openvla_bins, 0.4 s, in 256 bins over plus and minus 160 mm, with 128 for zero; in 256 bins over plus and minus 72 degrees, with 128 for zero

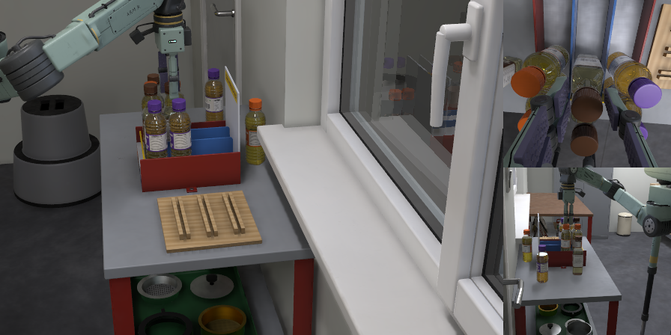R -180 -180 1784, 0 90 43, 27 42 -87, 39. Base. Camera 816, 0 -90 -43

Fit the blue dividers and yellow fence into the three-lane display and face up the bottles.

129 102 120 128 128 128 106 128 128 128
